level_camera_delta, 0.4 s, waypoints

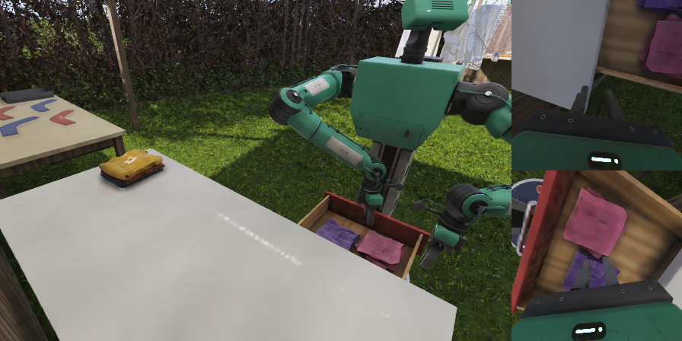R 444 643 780, 11 99 -12, -6 -12 -99, 24. L 507 591 535, -27 95 -12, 58 27 77, 34. Base. Camera 1461, 1 49 87, 100 -3 0

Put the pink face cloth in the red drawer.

R494505490503473504500 L464461434494494503500 B500500500
